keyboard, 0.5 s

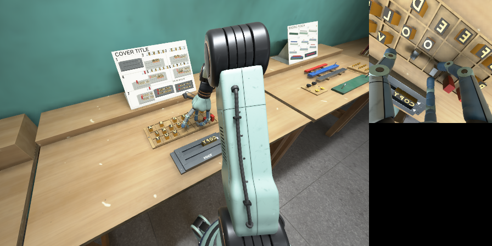R 62 535 571, -16 98 -9, 83 19 53, 71, tips 0 -82 147, 21 12 147, -21 12 147. Base. Camera 577, 0 69 72, 100 0 0

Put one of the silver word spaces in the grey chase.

> a3 f6 s2 x1 index -3 -1 1 middle 2 -1 1
